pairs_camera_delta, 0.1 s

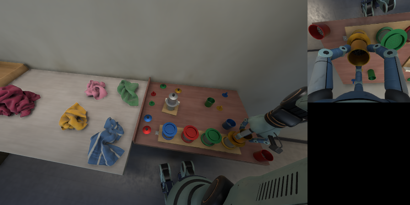R 428 155 484, 0 60 80, -72 -55 42, 46, tips 0 -30 146, 26 16 146, -28 16 146. Base. Camera 1426, 0 -60 -80

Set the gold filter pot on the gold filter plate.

position x=+0 y=+5 z=+7 grip=-15 thumb thumb_x=+0 thumb_y=+8 thumb_z=-3 index index_x=-11 index_y=-5 index_z=-3 middle middle_x=+11 middle_y=-6 middle_z=-3
